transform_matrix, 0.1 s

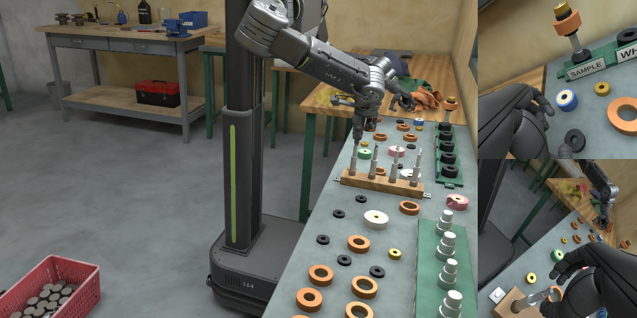R 347 -291 139, 0 0 -100, -9 100 0, 28, tips 12 19 104, 20 59 106, 5 60 105, -9 34 56, -18 33 50. L 453 298 41, 7 -19 -98, -94 -34 0, 26, tips 13 -12 90, 13 -66 91, 5 -37 62, -8 -34 56, -18 -33 50. Base. Camera 442 -1351 563, -35 83 -43, 92 39 0
right matrix: -0.996 -0.088 0.005 0.347 -0.088 0.996 0.001 -0.291 -0.005 0.000 -1.000 0.139; gripper: 0.028; thumb: 0.012 0.019 0.104; index: 0.020 0.059 0.106; middle: 0.005 0.060 0.105; ring: -0.009 0.034 0.056; little: -0.018 0.033 0.050
left matrix: 0.330 -0.941 0.070 0.453 -0.922 -0.337 -0.189 0.298 0.202 -0.002 -0.979 0.041; gripper: 0.026; thumb: 0.013 -0.012 0.090; index: 0.013 -0.066 0.091; middle: 0.005 -0.037 0.062; ring: -0.008 -0.034 0.056; little: -0.018 -0.033 0.050
base: 0.000 0.000 0.000

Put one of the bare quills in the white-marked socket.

right matrix: -0.996 -0.088 0.005 0.347 -0.088 0.996 0.000 -0.291 -0.005 -0.001 -1.000 0.104; index: 0.020 0.060 0.106; little: -0.018 0.033 0.049
left matrix: 0.330 -0.942 0.070 0.453 -0.922 -0.337 -0.189 0.298 0.202 -0.002 -0.979 0.041; little: -0.018 -0.032 0.050
